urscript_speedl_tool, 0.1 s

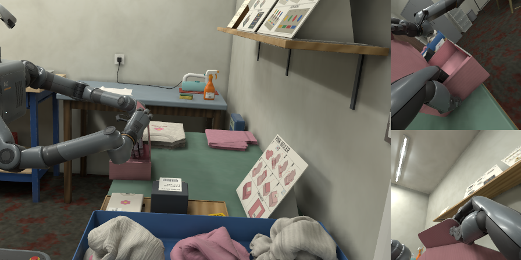R -184 370 1552, 4 6 100, 52 -85 3, 0, tips 18 40 122, 24 56 125, 6 51 123, -13 49 120. L -227 599 1764, 16 99 -7, -6 8 100, 4, tips 16 -41 123, 25 -61 125, 6 -62 123, -14 -62 121. Base. Camera 626, 2 26 97, 100 -8 0

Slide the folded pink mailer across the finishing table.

speedl(in_tool([-0.002, 0.022, -0.002, 0.08, -0.01, 0.50]), a=5) # right
rq_move(254) # right
set_thumb([0.000, 0.000, 0.000]) # right
set_index([0.000, 0.000, 0.000]) # right
set_middle([0.000, 0.000, 0.000]) # right
set_ring([0.000, 0.000, 0.000]) # right
speedl(in_tool([0.000, 0.000, 0.000, 0.00, 0.00, 0.00]), a=5) # left
rq_move(255) # left
set_thumb([0.000, 0.000, 0.000]) # left
set_index([0.000, 0.000, 0.000]) # left
set_middle([0.000, 0.000, 0.000]) # left
set_ring([0.000, 0.000, 0.000]) # left
set_base([0.000, 0.000, 0.00])
